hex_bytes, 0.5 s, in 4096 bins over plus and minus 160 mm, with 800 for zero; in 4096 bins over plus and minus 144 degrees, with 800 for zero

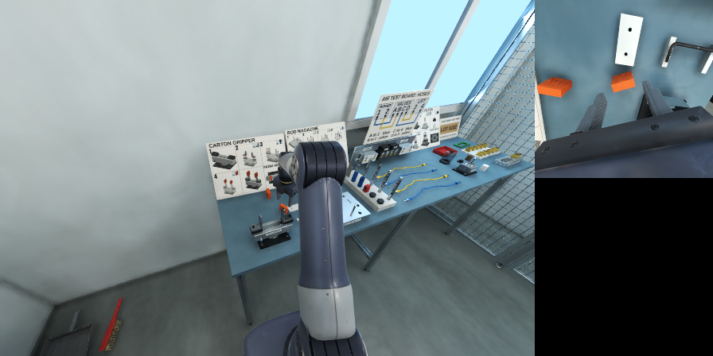R 81 607 593, 0 100 0, 72 0 -69, 58. Base. Camera 1550, 0 62 78, 100 0 0

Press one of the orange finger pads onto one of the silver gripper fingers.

80D7F7982800800807797800800800
